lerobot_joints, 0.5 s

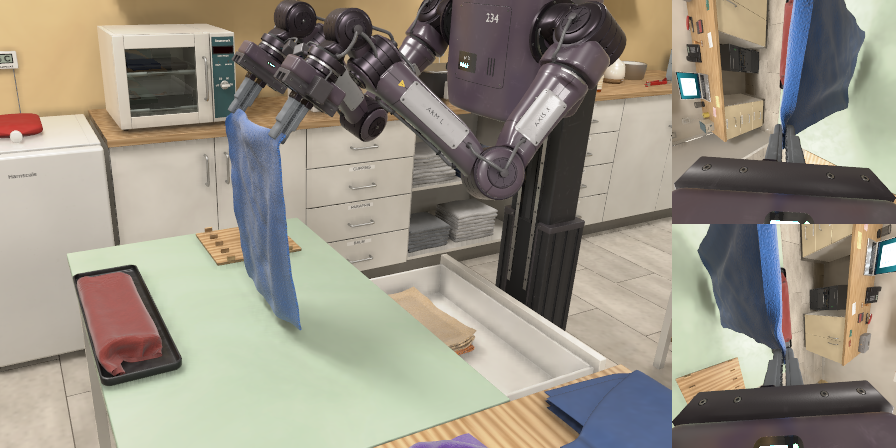R joints 38 4 -25 103 22 -103 -86, 628 -114 1211, 59 0 -80, 80 -1 59, 4. L joints 38 4 -26 103 19 -103 -83, 627 104 1212, 60 0 -80, -80 -1 -60, 4. Torso joints 866. Base. Camera 1023 1096 1482, -42 -83 -38, -89 45 2
{"right_j1.pos": 37.7, "right_j2.pos": 4.5, "right_j3.pos": -24.7, "right_j4.pos": 102.9, "right_j5.pos": 21.5, "right_j6.pos": -102.7, "right_j7.pos": -86.0, "right_grip.pos": 4, "left_j1.pos": 38.0, "left_j2.pos": 4.0, "left_j3.pos": -25.5, "left_j4.pos": 102.7, "left_j5.pos": 19.1, "left_j6.pos": -102.6, "left_j7.pos": -82.8, "left_grip.pos": 4, "t1.pos": 865.5, "forward.pos": 0.0, "left.pos": 0.0, "turn_left.pos": 0.0}

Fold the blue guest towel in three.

{"right_j1.pos": 27.1, "right_j2.pos": 9.5, "right_j3.pos": -28.3, "right_j4.pos": 112.5, "right_j5.pos": 22.4, "right_j6.pos": -103.1, "right_j7.pos": -82.1, "right_grip.pos": 4, "left_j1.pos": 27.2, "left_j2.pos": 8.6, "left_j3.pos": -28.9, "left_j4.pos": 112.3, "left_j5.pos": 19.7, "left_j6.pos": -102.7, "left_j7.pos": -79.6, "left_grip.pos": 4, "t1.pos": 865.5, "forward.pos": 0.0, "left.pos": 0.0, "turn_left.pos": 0.0}
